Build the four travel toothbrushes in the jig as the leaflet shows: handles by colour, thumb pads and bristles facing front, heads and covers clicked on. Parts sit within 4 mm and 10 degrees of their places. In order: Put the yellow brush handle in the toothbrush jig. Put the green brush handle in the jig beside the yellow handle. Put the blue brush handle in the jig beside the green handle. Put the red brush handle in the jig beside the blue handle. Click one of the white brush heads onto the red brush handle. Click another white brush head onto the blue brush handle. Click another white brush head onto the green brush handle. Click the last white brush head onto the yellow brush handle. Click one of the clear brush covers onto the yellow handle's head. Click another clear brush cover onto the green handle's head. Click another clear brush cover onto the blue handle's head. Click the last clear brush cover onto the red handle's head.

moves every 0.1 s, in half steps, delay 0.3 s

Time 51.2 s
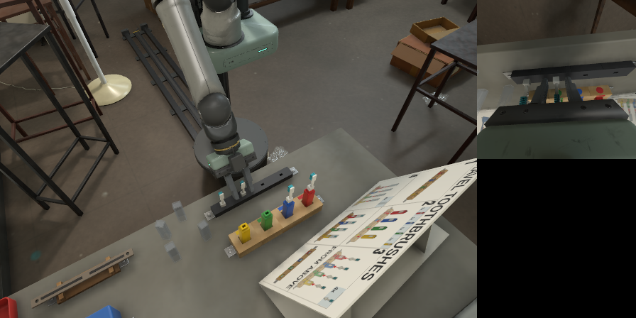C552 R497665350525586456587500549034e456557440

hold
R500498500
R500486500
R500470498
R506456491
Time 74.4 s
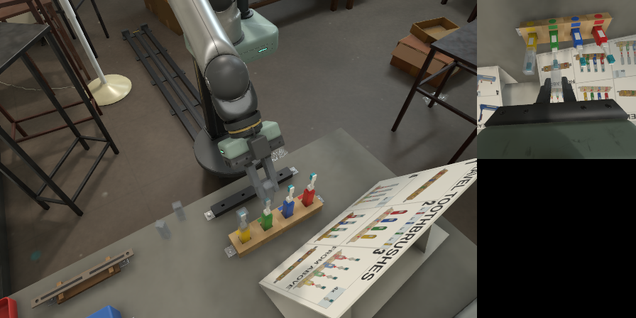C552 R510630326529581449587500549021e462558438

R500530500
R500522502
R500518500
hold
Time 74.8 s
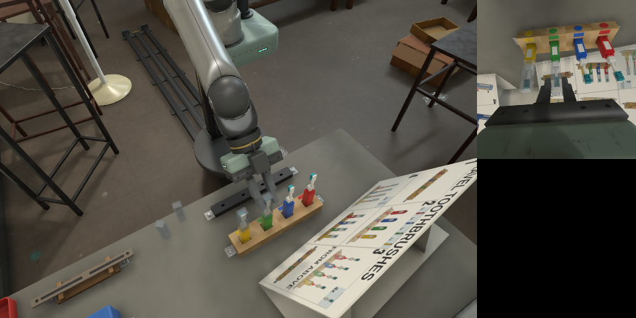C552 R510639326529581449587500549021e462561436

hold
R500508500
R500504500
R500498500
R500494500
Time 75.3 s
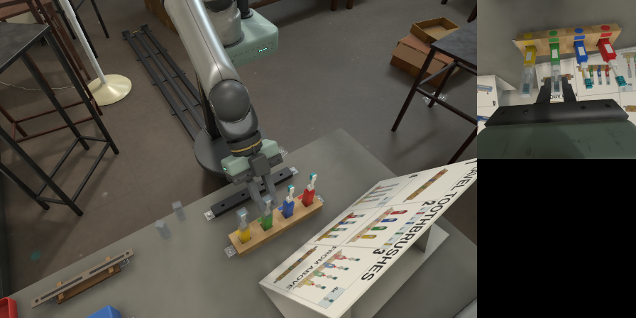C552 R510640326529581448587500549021e462562436

R500492500
hold
hold
R500500500
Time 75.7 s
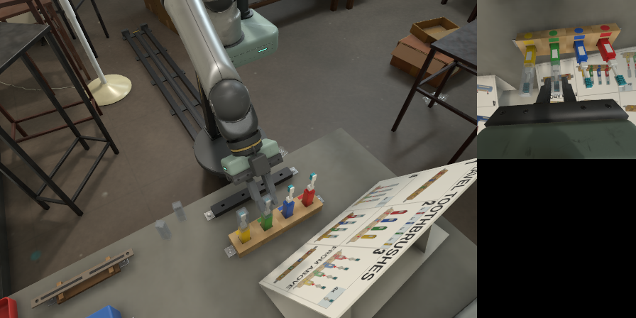C552 R510639326529581449587500549021e462561436

hold
R500504500
R500506500500500500519
R500506500
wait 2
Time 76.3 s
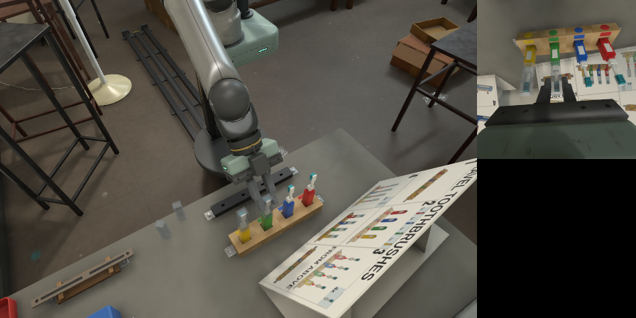C552 R510640326529581449587500549029e462561436

R498498502
R494494511
R486488522
R472486534
R459486540502502500500
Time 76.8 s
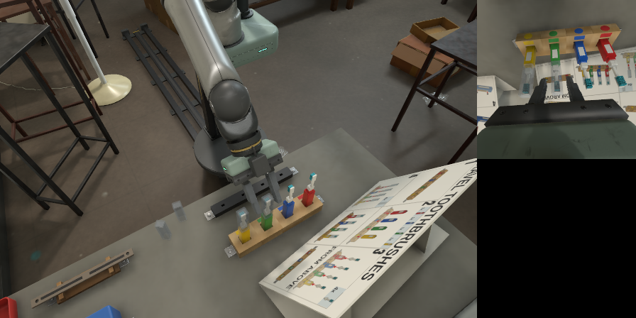C552 R510640327529581449587500549040e462560436

R442496533504504501500
R429510523504506503500e456492521
R415522513504508503500e455506513
R406528505506508503500
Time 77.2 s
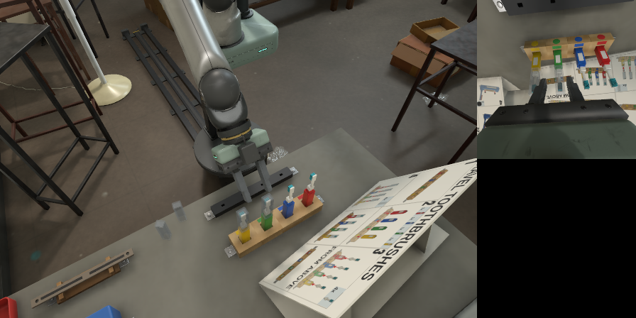C552 R502637334528581449588500548040e455554443

R403532501508508503500
R401532500506510501500
R400534502506510501500
R404532503506510503500
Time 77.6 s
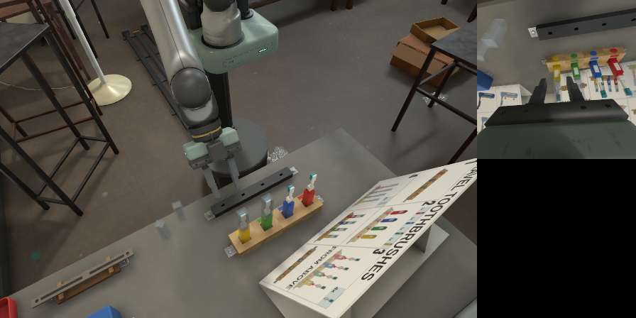C552 R483642336523584450590500543040e446556445

R425526500504508503500
R447516502504504503500
R471508501
R492502499500502500500
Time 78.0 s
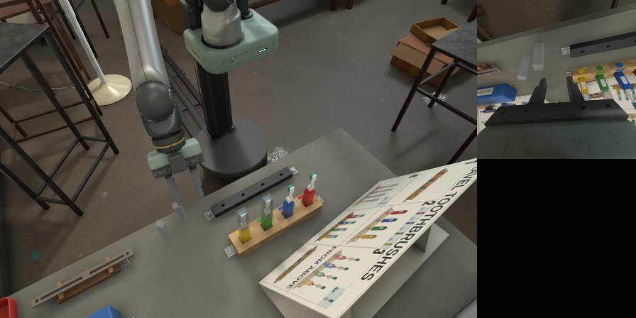C552 R464648336519586452593500537040e439560446

R502500498
R502500500
R500502500
R500510500
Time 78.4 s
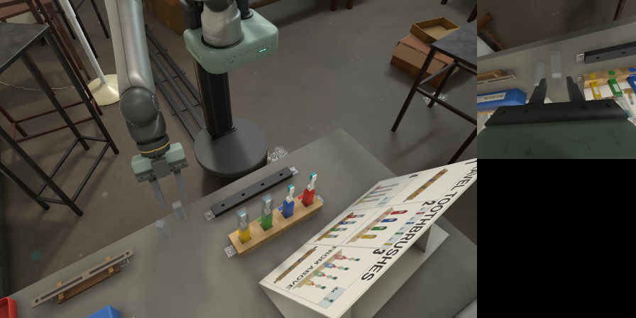C552 R457650336518587453594500535040e437562446

R502522500
R502534500
R500542500
R498538500
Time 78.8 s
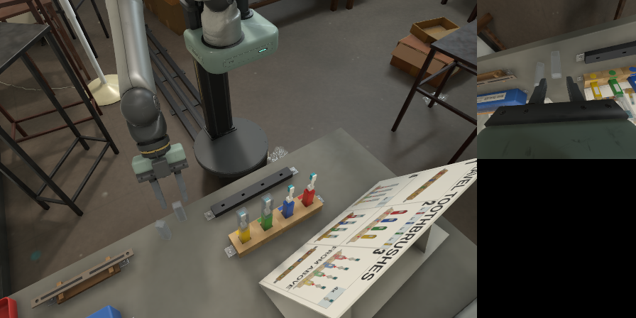C552 R457652337517586453594500535040e437563445

R500524500
R500510500
hold
hold
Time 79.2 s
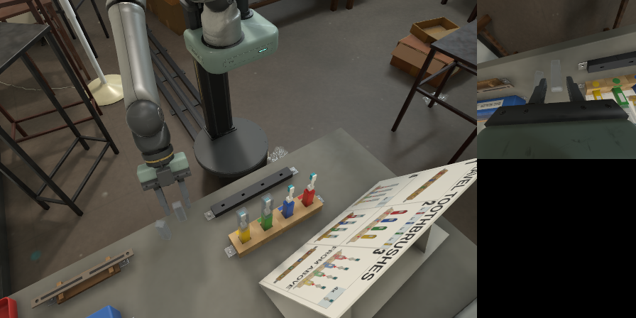C552 R457660336518587453594500535040e437566443

R500500500500500500460
hold
hold
hold
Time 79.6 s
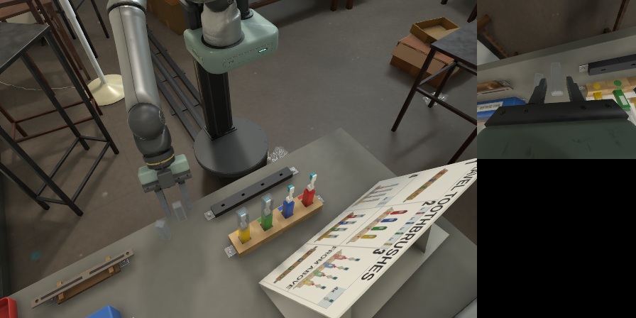C552 R457661336517586453594500535040e437567443

R502488500
R504470501
R520456501500498500500
R548450502500496500500
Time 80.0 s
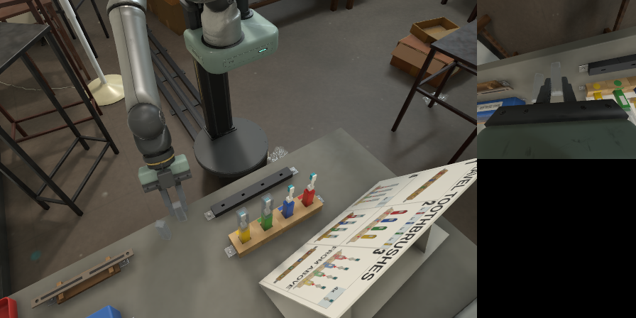C552 R457661336517587453594500535021e437566443

R572448504500496500500
R584450505500494500500e538466502
R588452506500494500500e538470502
R588454504500494500500
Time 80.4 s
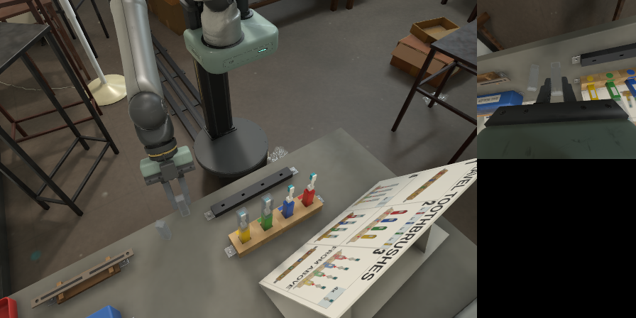C552 R464651337518586453593500536021e442559445

R590452504502494500500
R588452504500494500500
R588454506500494500500
R588454506500492500500
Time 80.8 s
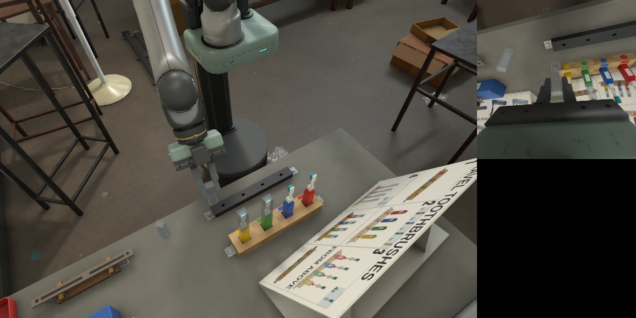C552 R484640338520587454591500540021e451553445

R588452504500494500500
R586452504500494500500
R580458497500494500500
R568466483500494500500
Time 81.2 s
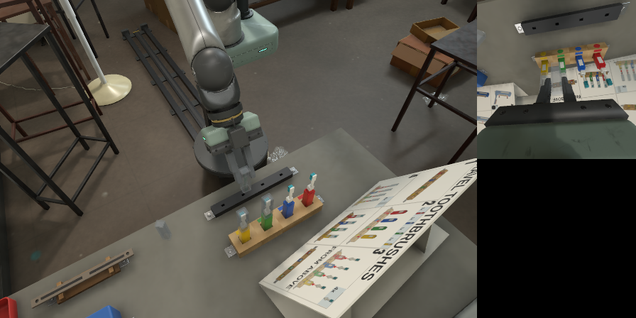C552 R504630339522587455589500545021e462548446

R551480474
R531490471
R516496478498498500500
hold
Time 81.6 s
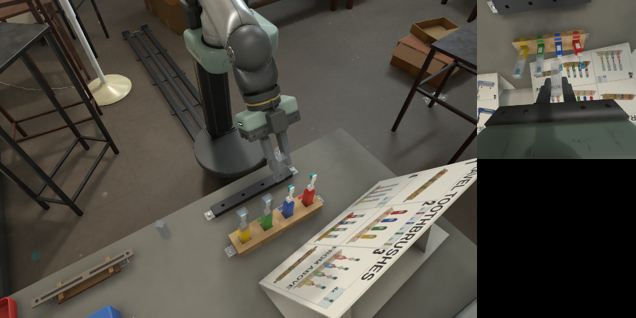C552 R520621338524587457587500549021e471550443

R500500498
hold
hold
R500506500
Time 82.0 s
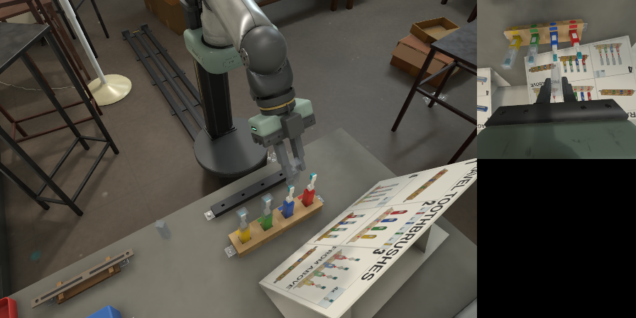C552 R523620334525586456587500550021e472552441

R500512500
R500520500e493508493
R500528500
R500540500
R502550502
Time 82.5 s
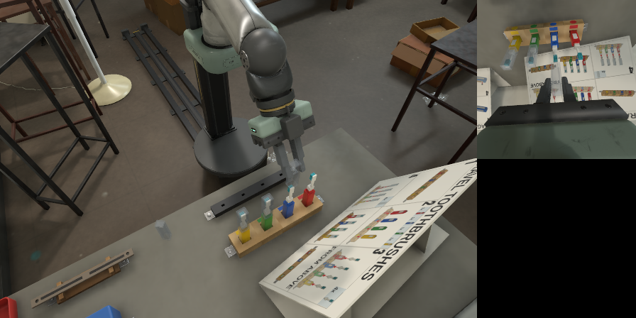C552 R523622334525586456587500550021e472553440

R500554500
R500550500
R502540500
R500530500
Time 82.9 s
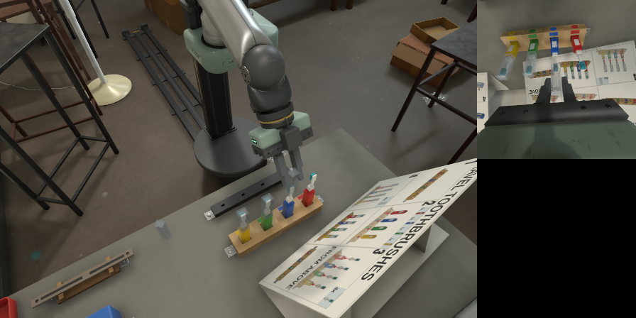C552 R523631334525586456587500549021e471556438

R498522502
R500518500
R500512500
hold
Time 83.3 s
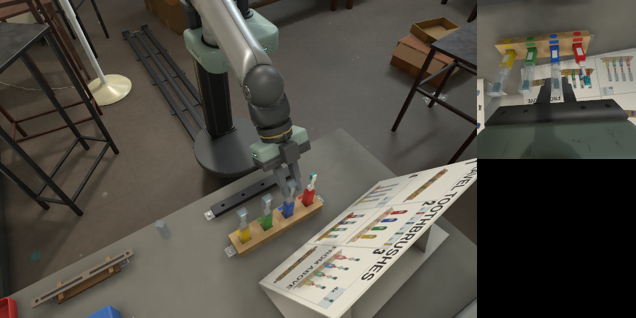C552 R523640334525586456587500550021e472558436

R500508500
R500504500
R500498500
R500494500
R500492500
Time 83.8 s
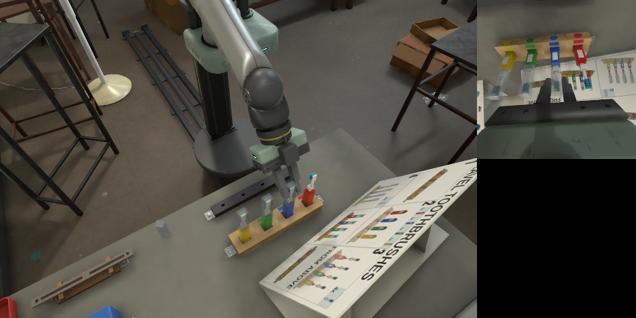C552 R523640334525586456587501550021e472558436

hold
hold
hold
R500504500
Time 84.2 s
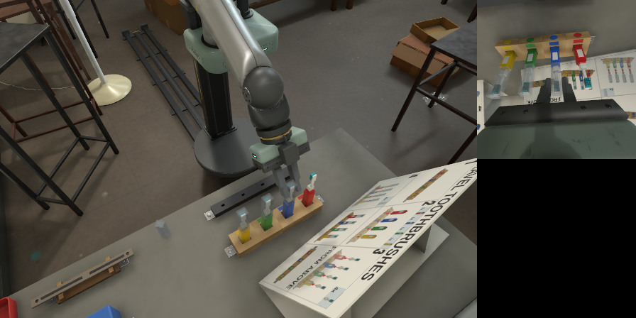C552 R523639334525586456587500550021e472558437

R500506500500500500519
hold
R500502500
hold
R500500502
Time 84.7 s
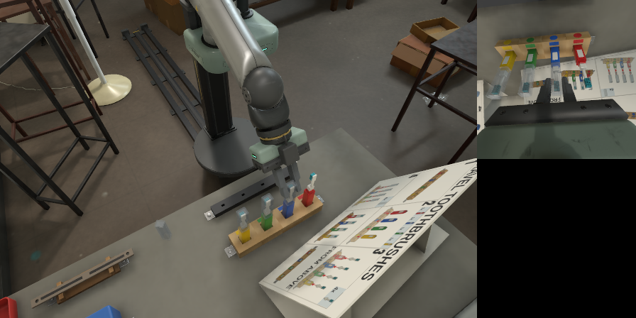C552 R523640334525586456587500550040e472558436

R494494511
R484488522
R473484532500502500500
R460484534502506500500
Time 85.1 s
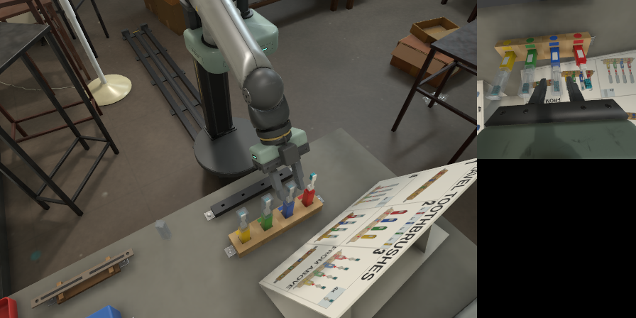C552 R523640335525586456587500550040e471557437

R442492521502512500500
R426504504500516500500
R415514488500520500500e468500507
R404518479500524500500
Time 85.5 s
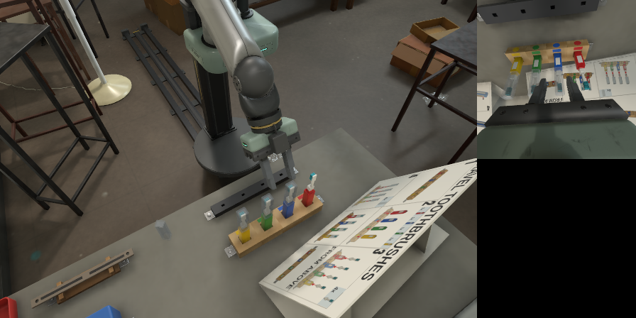C552 R516636341523587456589500546040e467550443

R401522472500526498500
R403522472500526500500
R401522474500524500500
R403522474500524500500
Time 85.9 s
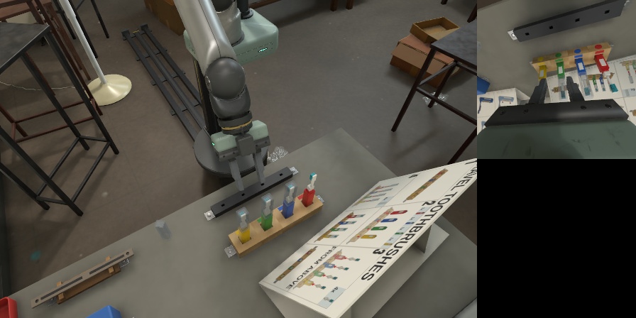C552 R496640338516587452595500531040e461551443

R401522474500526500500
R403522472500526502500
R401522472500526502500
R405520475500526500500
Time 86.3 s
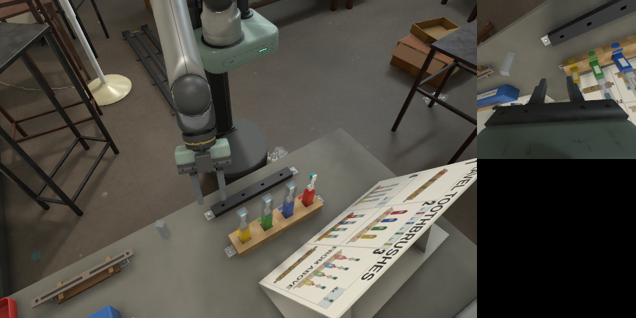C552 R474645332507587450599500513040e457556441

R422516481500520500500
R445512487500514500500
R473506492
hold
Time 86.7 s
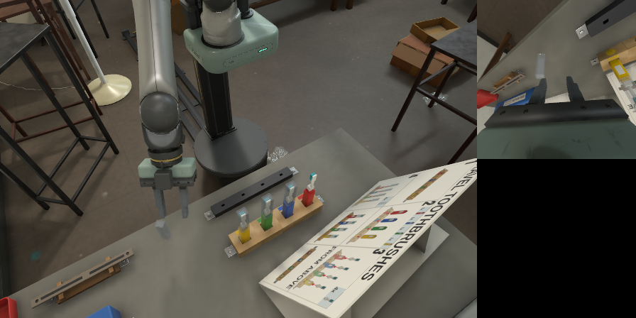C552 R453649326497587450600500493040e453562438

hold
hold
R500512500
R500522500500502502500
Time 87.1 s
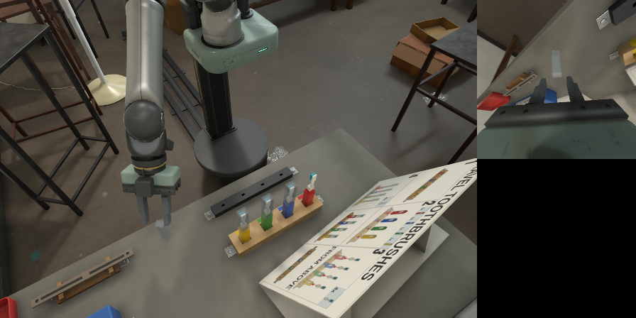C552 R448650324495587451599500489040e453564437

R500536500
R502542500
R500536500e493518493
R500524500498502500500
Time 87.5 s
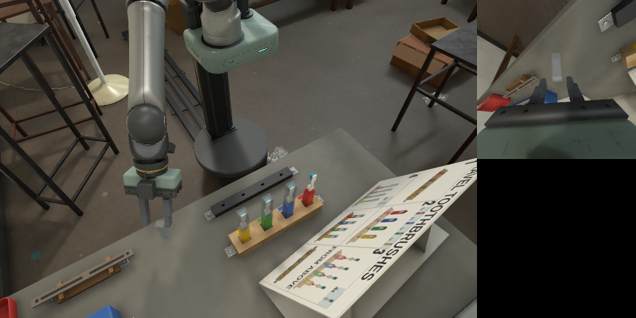C552 R448655324494587451599501488040e453566435

hold
hold
R500500500
R500500500500500500460
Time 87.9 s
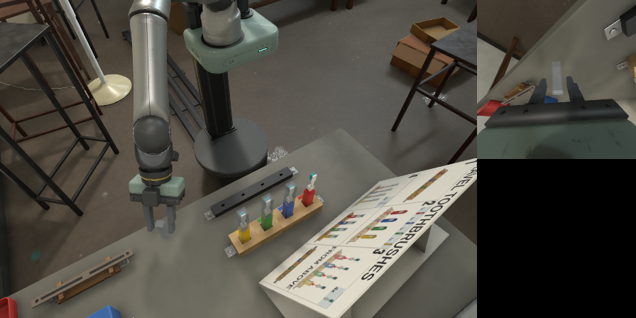C552 R448661324493586450599500487040e453569434

R500500500
hold
hold
R502488500
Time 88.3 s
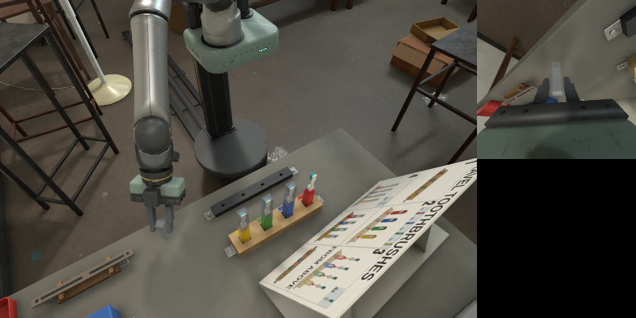C552 R448661324493586450599500487020e453568434

R506468501500498500500
R527454508500494500500
R560454518502488498500
R588454522502482500500
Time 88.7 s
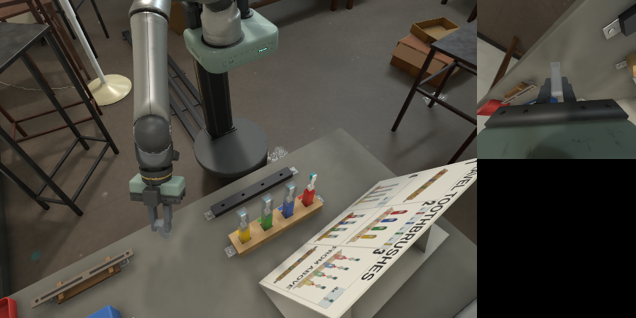C552 R449657324494586450599500488021e453567435

R597458526500480500500
R601460526500480500500
R599462526500480500500
R601460526500478500500
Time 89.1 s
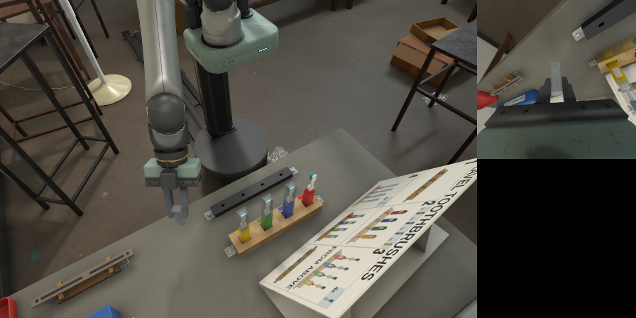C552 R466647329500586450600500500021e458557440

R601460528502478500500
R599462528502480500500e520478515
R599462526500480498500
R599460526500480498500
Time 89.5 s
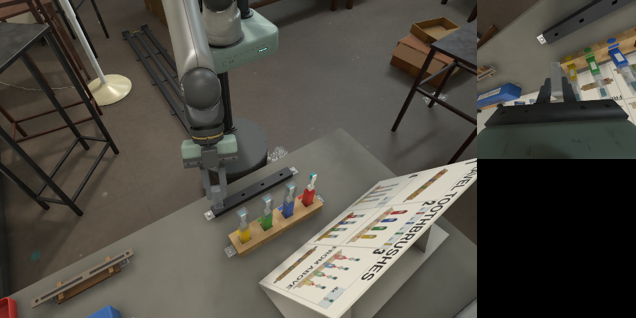C552 R485640335506586450599501514021e463550443

R601460526500480500500
R601460526500478500500
R599462528500478500500
R592464517500480500500
